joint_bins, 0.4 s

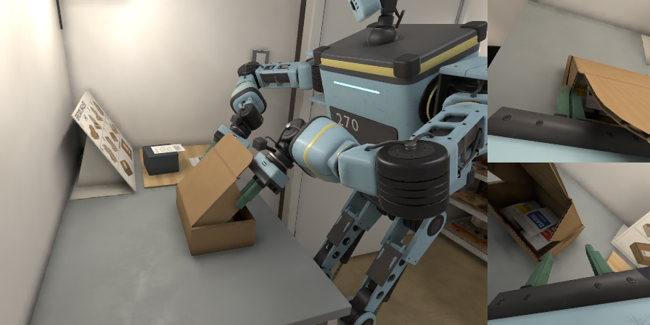R joints 98 68 -106 135 13 -46 39, 467 -214 914, 72 34 -61, 66 -59 46, 63. L joints 100 26 -97 121 32 -88 96, 492 52 927, 68 -5 -73, -7 -100 1, 2. Torso joints 445. Base. Camera 770 657 1301, -39 -84 -38, -91 40 5

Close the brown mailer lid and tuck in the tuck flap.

160 126 101 99 156 196 37 210 128 128 128 128 128 128 128 0 128 128 128 128
